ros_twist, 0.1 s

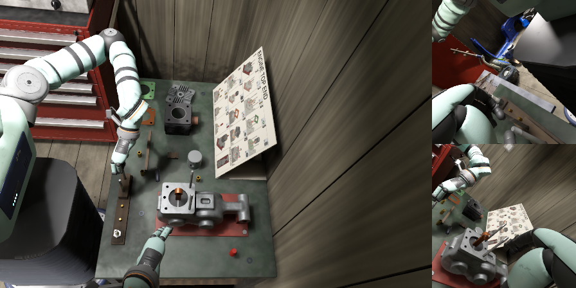R 474 -184 1082, 7 20 -98, 37 91 21, 81, tips 13 -10 103, 18 89 104, 3 90 105. L 341 104 914, -1 -4 -100, 25 97 -4, 10, tips 14 -23 90, 15 -54 90, 5 -37 62. Base. Camera 512 -331 1797, 12 51 -85, 99 -2 13

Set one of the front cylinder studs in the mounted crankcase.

right_twist: {linear: {x: 0.000, y: 0.000, z: 0.000}, angular: {x: 0.00, y: 0.00, z: 0.00}}
right_gripper: {position: 0.081}
right_thumb: {thumb_x: 0.000, thumb_y: 0.000, thumb_z: 0.000}
right_index: {index_x: 0.000, index_y: 0.000, index_z: 0.000}
right_middle: {middle_x: 0.000, middle_y: 0.000, middle_z: 0.000}
left_twist: {linear: {x: -0.006, y: 0.000, z: 0.008}, angular: {x: 0.00, y: 0.00, z: 0.00}}
left_gripper: {position: 0.011}
left_thumb: {thumb_x: 0.000, thumb_y: 0.000, thumb_z: 0.000}
left_index: {index_x: 0.000, index_y: 0.000, index_z: 0.000}
left_middle: {middle_x: 0.000, middle_y: 0.000, middle_z: 0.000}
cmd_vel: {linear: {x: 0.000, y: 0.000}, angular: {z: 0.00}}
